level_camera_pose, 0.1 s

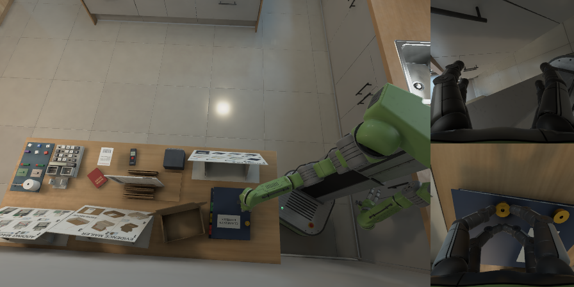R 169 1377 162, 0 100 0, 12 0 -99, 20, tips 19 -16 146, 18 19 146, -18 5 143, -18 -6 143. L 976 1500 221, 53 57 62, -32 82 -48, 126, tips 19 74 147, 18 -74 146, -18 -74 147, -18 74 147. Base. Camera 2199, 0 93 36, 100 0 0
R542844290500600500512500401020t500500500i500500500m500500500r500500500 L744875305553557562468582452126t500500500i500500500m500500500r500500500 B500500500

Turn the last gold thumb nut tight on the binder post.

R543844293500600500459500409005t500512496i500480493m500491496r500509496
